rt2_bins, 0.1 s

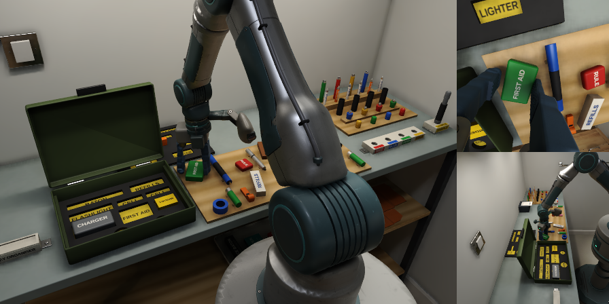R 555 -32 889, -5 -9 -99, -50 -86 10, 57. Base. Camera -265 309 1572, 73 -37 -57, -44 -90 2

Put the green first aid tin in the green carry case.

0 128 128 128 128 128 128 120 128 128 128
